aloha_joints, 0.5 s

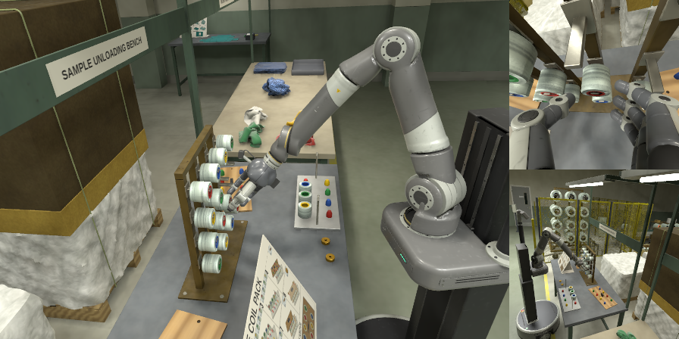R joints 61 20 29 125 78 19 -10, 599 -236 211, 69 4 -73, -22 -94 -25, 67, tips 0 -46 176, 30 43 178, 0 44 178, -30 43 178. Torso joints 760. Base. Camera 591 766 902, -5 -87 -50, -99 9 -5
[1.067, 0.356, 0.507, 2.178, 1.366, 0.332, -0.182, 0.44, 0.000, -0.046, 0.176, 0.030, 0.043, 0.178, 0.000, 0.044, 0.178, -0.030, 0.043, 0.178, 0.760, 0.000, 0.000, 0.000]

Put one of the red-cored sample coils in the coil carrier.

[0.966, 0.408, 0.403, 2.221, 2.046, 0.478, -0.921, 0.44, 0.000, -0.045, 0.176, 0.030, 0.043, 0.178, 0.000, 0.045, 0.178, -0.030, 0.044, 0.178, 0.761, 0.000, 0.000, 0.000]
